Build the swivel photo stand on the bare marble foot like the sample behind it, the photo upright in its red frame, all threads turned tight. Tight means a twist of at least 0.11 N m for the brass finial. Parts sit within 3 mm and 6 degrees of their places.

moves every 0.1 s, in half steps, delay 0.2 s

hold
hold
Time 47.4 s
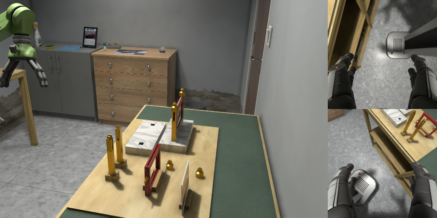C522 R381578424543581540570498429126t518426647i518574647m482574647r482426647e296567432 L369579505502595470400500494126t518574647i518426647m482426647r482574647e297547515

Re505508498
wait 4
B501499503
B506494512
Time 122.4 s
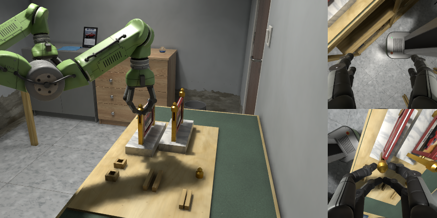C522 R483590469501600500596499529023t519481646i518520647m482507643r482493643e420552431 L391579513517595475417500444126t518574647i518426647m482426647r482574647e323548486

R511500510498392501500t500494499m500511502r500489502
R507498512498390501500t500497500i500502500m500511503r500489503
R504498514500392500500t500500501m500508503r500492503
R502500514500392500500m500505502r500494502
R498498516500392500500m500503501
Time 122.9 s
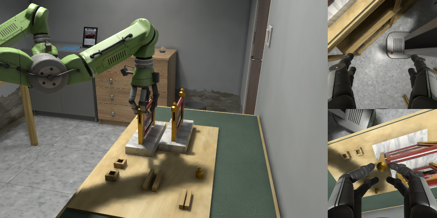C522 R486590472500600500536500593032t519476646i518523647m482518645r482482645e423548433 L391579513517595475417500444126t518574647i518426647m482426647r482574647e323548486

R496498515500392500500m500502500
R492498512500392500500
R490498511500392500500m500501500
R487498510500392500500
R484500509500392500500
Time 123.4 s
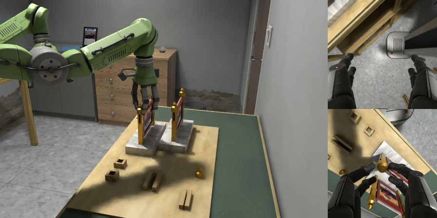C522 R485590476500600500442500581030t519477647i518523647m482522646r482478646e423544434 L391579513517595475417500444126t518574647i518426647m482426647r482574647e323548486

R483500505500392500500
R482498504500392500500
R482498499500392500500
R483498496500392500500
R483500492500392500500
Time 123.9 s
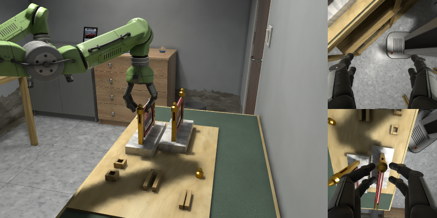C522 R482590478500600500400500506030t519477647i518523647m482522647r482478646e420540434 L391579513517595475417500444126t518574647i518426647m482426647r482574647e323548486

R484500489500392500500e487504490
R485498487500392500500e488512492
R489498485500392500500e490512491
R493498484500390500500e492506492
R495500485500396500500e494504492
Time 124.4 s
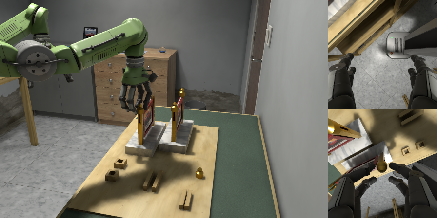C522 R478590476500600500448500415030t519477647i518523647m482523647r482477646e416539431 L391579513517595475417500444126t518574647i518426647m482426647r482574647e323548486

R497498488500414500500e496502495
R498498490500438500500e498504496
R499500494500468500500e499504498
hold
hold
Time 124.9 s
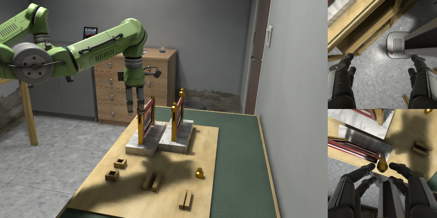C522 R477590473500600500521500402030t519477647i518523647m482523647r482477646e415540430 L391579513517595475417500444126t518574647i518426647m482426647r482574647e323548486

R497498499
hold
hold
hold
hold
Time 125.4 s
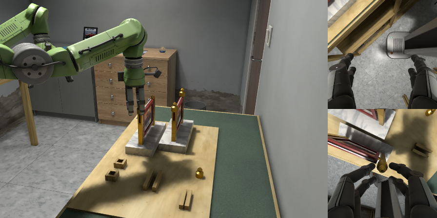C522 R477590473500600500522500402030t519477647i518523647m482523647r482477646e415541429 L391579513517595475417500444126t518574647i518426647m482426647r482574647e323548486

Rt500502500i500497499m500498500r500502500
Rt500505498i500492497m500493498r500507498
R497498497t500504500i500495500m500496500r500503500
Rt500504500i500496500m500496500r500504500
R497498499t500498501i500502501m500497501r500503501
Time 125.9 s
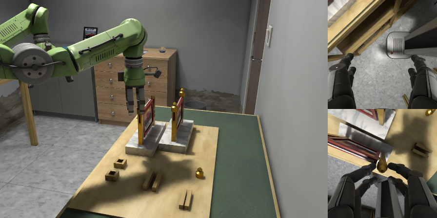C522 R477590473500600500522500402023t519480646i518519646m482519646r482481646e415541430 L391579513517595475417500444126t518574647i518426647m482426647r482574647e323548486

Rm500496500
Rt500503499i500496499m500497499r500503499
Rt500517494i500478491m500481491r500519491
Rt500527487i500464480m500468481r500532481
Rt500530484i500458474m500465477r500535477
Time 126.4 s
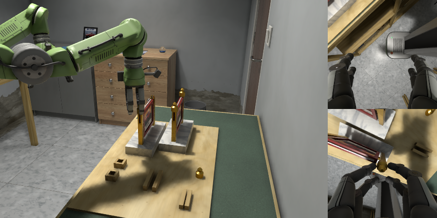C522 R477590473500600500522500402022t519480646i518519646m482514646r482485646e415541429 L391579513517595475417500444126t518574647i518426647m482426647r482574647e323548486

R498498501499508498500m500472482r500528482
R497498503499528498500t500529485m500472482r500528482
R497496508500556500500
R499498512500584500500t500529484
R502498514500602500500
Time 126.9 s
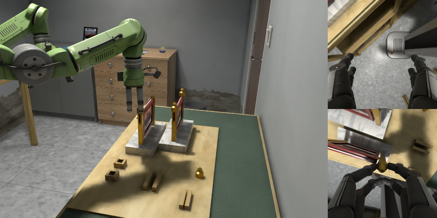C522 R477590473501600500508500400018t519483646i518517646m482504641r482495641e415541430 L391579513517595475417500444126t518574647i518426647m482426647r482574647e323548486

R506498515502610499500
R507498512502612499500
R510498509500610500500
R512498508500610500500
R515498504500612500500
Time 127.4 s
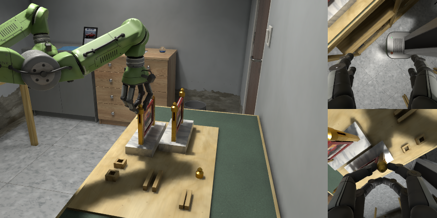C522 R479590477500600500424500435018t519483645i518517646m482504642r482495642e418546433 L391579513517595475417500444126t518574647i518426647m482426647r482574647e323548486

R516496502500612500500
R514496498502612499500
R513498494501610497500e512506501
R513498490500610500500
R510498489500610500500e511500500
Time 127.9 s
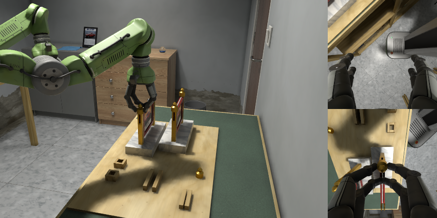C522 R483590478500600500405500530018t519483645i518517646m482504642r482495642e422550435 L391579513517595475417500444126t518574647i518426647m482426647r482574647e323548486

R509496485500612500500e505500498
R506496484500612500500e503500497
R504498483500610500500e502502495
R500498485500602500500e498500496
R498496486500582500500e497498493
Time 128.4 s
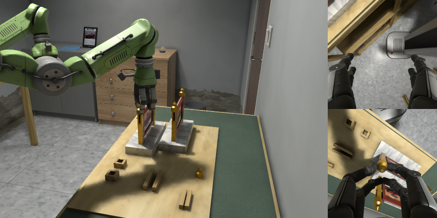C522 R486590475500600500466500594018t519483645i518517646m482504642r482495642e424550435 L391579513517595475417500444126t518574647i518426647m482426647r482574647e323548486

R496496491500558500500e497500497
R498498495500528500500e500500500
R497498499500508500500
R497496499
hold
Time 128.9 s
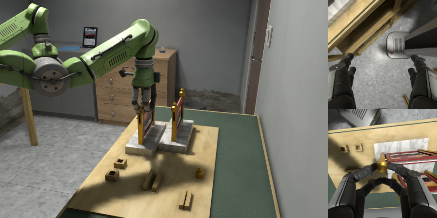C522 R486590472500600500529500596018t519483645i518517646m482504642r482495642e423551433 L391579513517595475417500444126t518574647i518426647m482426647r482574647e323548486

hold
hold
hold
hold
R497494499
hold
